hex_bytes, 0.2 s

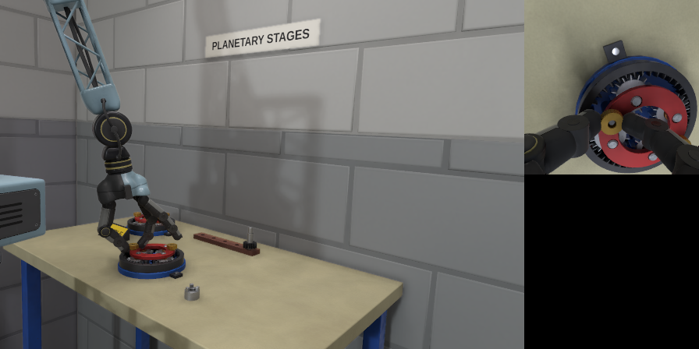R -303 284 921, 15 98 9, 85 -18 50, 17, tips 0 -21 175, 30 106 171, 0 19 178, -30 102 173. Base. Camera 348, 1 11 99, 100 -5 0

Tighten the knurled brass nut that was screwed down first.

7FF7FC7FF8027C992AFC98008008008007DF8118008008008007F3809800800800
